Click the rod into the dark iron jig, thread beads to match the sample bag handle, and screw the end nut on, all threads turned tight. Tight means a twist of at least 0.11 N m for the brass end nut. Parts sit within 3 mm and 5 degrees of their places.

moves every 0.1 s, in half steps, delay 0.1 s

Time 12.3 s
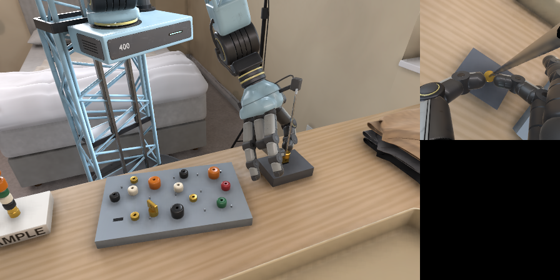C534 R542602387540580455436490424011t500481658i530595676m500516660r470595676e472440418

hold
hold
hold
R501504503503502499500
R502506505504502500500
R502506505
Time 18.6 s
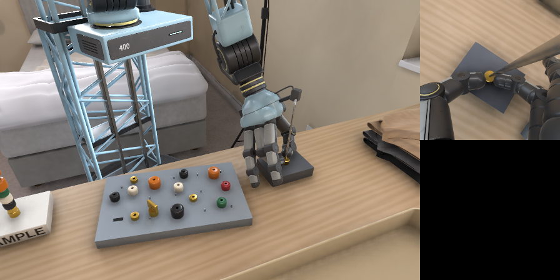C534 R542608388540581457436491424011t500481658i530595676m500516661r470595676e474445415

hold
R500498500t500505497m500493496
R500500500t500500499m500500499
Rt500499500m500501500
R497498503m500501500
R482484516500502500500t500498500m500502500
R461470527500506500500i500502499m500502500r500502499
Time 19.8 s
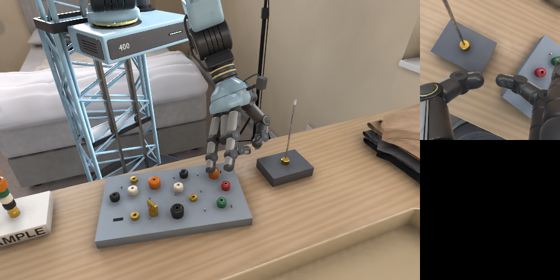C534 R517602389533582453424492435017t500478658i530616665m500519661r470618663e460436417

R391502476504522502500i500509492r500506494
R390502478504520502500i500508493r500504497
R392500479504520502500i500505496
R390500478506522502500i500504496
R391500476504522502500i500502498
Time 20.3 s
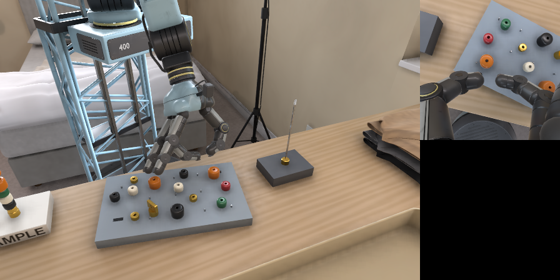C534 R488602383523584450413494450017t500478658i530624658m500519660r470625657e444433415

R390500478504522502500
R390500478504522502500
R393500477504522502500
R400502480504520502500
R424514484504514502500
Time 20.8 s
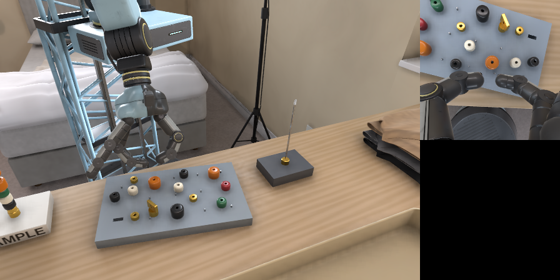C534 R459602377512586450406495468017t500478658i530625657m500519660r470625657e427430415

R452524491502510501500
R480520496
hold
hold
R500500500
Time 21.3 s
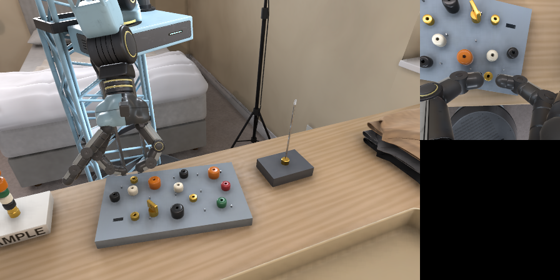C534 R453606375510586450404495472017t500478658i530625657m500519660r470625657e423433412

hold
R502508501
R504518502
R502522501
R499520502t500502500m500498500
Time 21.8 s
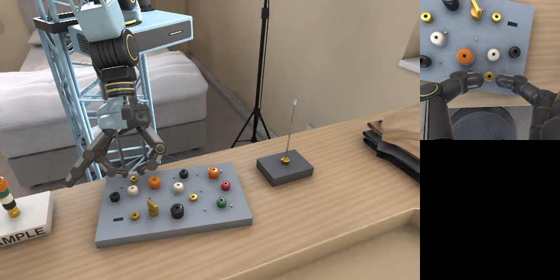C534 R453609375510586450404495472017t500478658i530625657m500519660r470625657e424436408

R499512502t500505500m500495500
R500506500t500505500
Rt500505500m500495500
Rt500499500m500499500
Rt500500499i500498502m500497498r500498501
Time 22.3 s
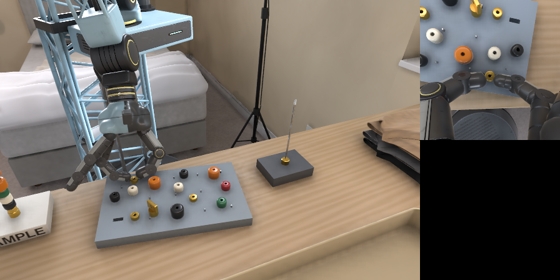C534 R453610376510586450404495472009t500482659i530625657m500515661r470625657e424438407

Rt500502498i500493506m500495497r500495504
R500498500t500502499i500493506m500496498r500493506
R500480500t500502499i500493506r500492506
R506458502500498500500i500493505r500492506
R526438506500496500500i500495503r500493505
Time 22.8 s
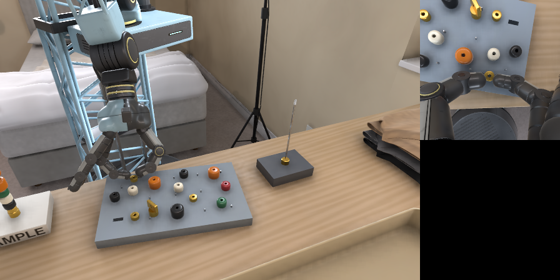C534 R454606376510586450404495471009t500482658i530616664m500514660r470615665e424434411

R550430510500494500500r500493505
R576438514500494500500i500495503m500496498
R594448520500494500500i500494504r500496502
R599454522500494500500t500503498i500494504r500497502
R601454523500492500500i500494504m500495498r500496502
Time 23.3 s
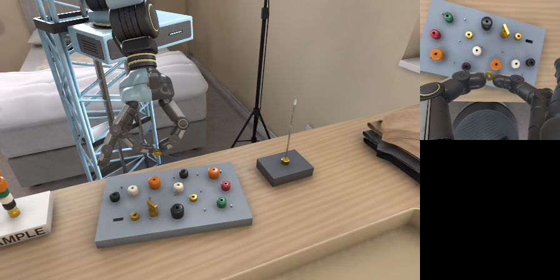C534 R473591380513586451406495466009t500482658i530608669m500514660r470607670e438420430

R601454523500492500500t500504498i500493504m500494497r500494503e551474560
R602456521500494500500i500493504m500493497r500493504e530480547
R600456520500494500500t500505498i500494503r500493504e524482542
R599456522502492501500t500505497i500495502m500493496r500494503e531482550
R602454521500492500500t500506497i500495502m500492496e538484555
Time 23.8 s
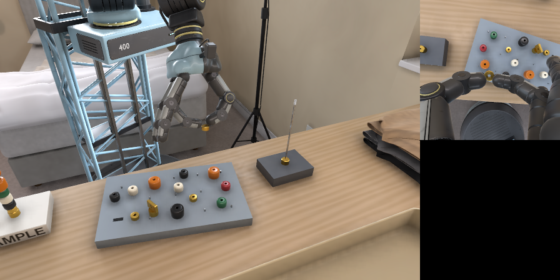C534 R500579386516586452408495461008t500482658i530598675m500514660r470598675e448415444

R602454521500494500500r500497501e538486550
R600454520500494500500
R600456520500494500500
R602460516500494500500
R598466510501494498500
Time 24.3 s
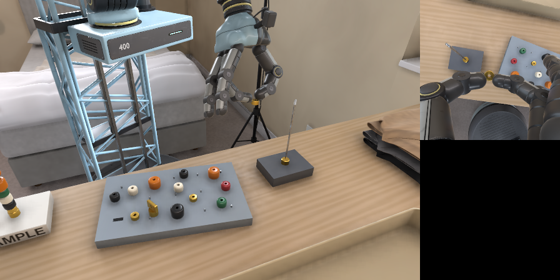C534 R527567392518586452411494456008t500482658i530596676m500514660r470595676e457412454

R582480500
R560494492
R532500492500498500500
hold
R500498500
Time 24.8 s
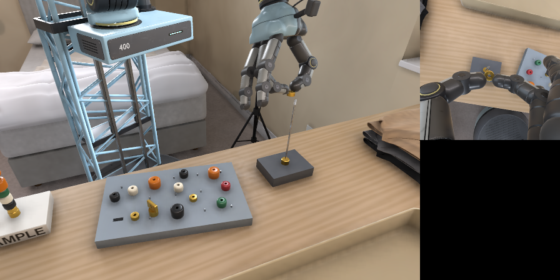C534 R540565392519586453412495454008t500482658i530596676m500514660r470595676e461415451

hold
R501502498
R504500491508500497500
R508500482517500496500
R508500482517500496500
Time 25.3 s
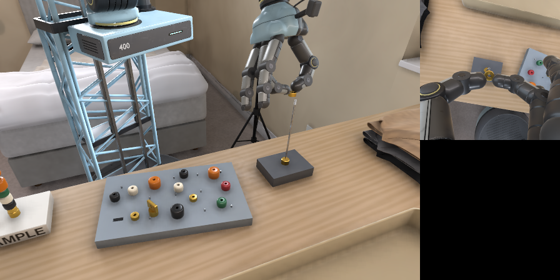C534 R541565390521588458411498454008t500482658i530595676m500514660r470595676e459415448

R507504488512500496500
R503508497
R501514498
R500522500
R500534500
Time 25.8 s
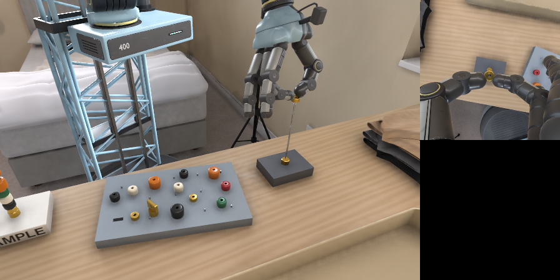C534 R542568388522590463411502454008t500482658i530595676m500514660r470595676e459418444

R500558500
R498582499
R499594502
R499596502
R499594502e552556452
